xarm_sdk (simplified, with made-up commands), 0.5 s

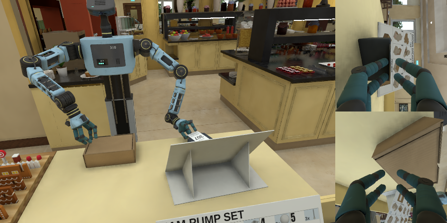R 559 -77 947, 21 39 -90, -88 47 0, 23, tips 18 -20 131, 19 20 131, -19 20 131, -19 -20 131. L 479 457 876, 91 41 0, 0 0 100, 14, tips 19 16 130, 19 -14 129, -19 -14 129, -19 14 129. Base. Camera 1434 212 1491, -89 10 -44, 13 99 -3
right.set_servo_cartesian([558.6, -76.7, 947.2, -179.9, 26.0, -117.9])
right.set_gripper_position(176)
right.move_thumb(18.4, -19.8, 130.9)
right.move_index(18.6, 19.5, 130.9)
right.move_middle(-18.6, 19.6, 130.8)
right.move_ring(-18.6, -20.0, 131.2)
left.set_servo_cartesian([478.7, 457.2, 875.8, 89.8, -0.1, 114.3])
left.set_gripper_position(103)
left.move_thumb(18.8, 16.2, 129.8)
left.move_index(18.6, -13.6, 129.5)
left.move_middle(-18.6, -13.5, 129.4)
left.move_ring(-18.6, 13.9, 129.5)
base.move(0.0, 0.0, 0.0)

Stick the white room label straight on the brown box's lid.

right.set_servo_cartesian([558.5, -76.8, 947.2, -179.9, 26.0, -117.9])
right.set_gripper_position(129)
right.move_thumb(18.4, -15.8, 130.9)
right.move_index(18.6, 14.6, 130.9)
right.move_middle(-18.6, 15.6, 130.8)
right.move_ring(-18.6, -14.9, 131.2)
left.set_servo_cartesian([481.3, 459.5, 875.3, 89.9, -0.2, 114.3])
left.set_gripper_position(112)
left.move_thumb(18.9, 14.5, 130.7)
left.move_index(18.6, -13.6, 131.0)
left.move_middle(-18.6, -13.5, 130.9)
left.move_ring(-18.6, 13.2, 131.0)
base.move(0.0, -0.1, 0.0)
